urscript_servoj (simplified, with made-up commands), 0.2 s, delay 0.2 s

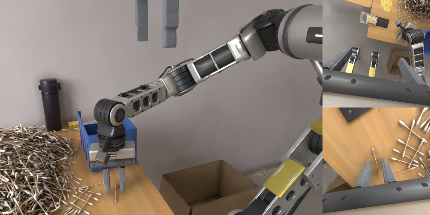R joints 51 33 -58 72 57 -87 -44, 511 -239 23, 0 0 -100, 97 -26 0, 26. L joints 124 -8 -105 49 -52 98 -124, 466 -65 419, 0 0 -100, 0 -100 0, 110. Torso joints 206. Camera 644 377 453, -37 -87 -32, -92 40 0
right: servoj([0.8856, 0.5809, -1.0201, 1.2618, 1.0027, -1.5189, -0.7703])
right: rq_move(195)
left: servoj([2.1688, -0.1429, -1.8313, 0.8639, -0.9041, 1.7123, -2.1667])
left: rq_move(0)
set_torso([0.206])

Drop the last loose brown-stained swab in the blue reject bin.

right: servoj([0.8709, 0.5661, -1.0261, 1.2286, 0.9909, -1.4879, -0.7789])
left: servoj([2.1676, -0.1445, -1.8318, 0.8605, -0.9044, 1.7133, -2.1683])
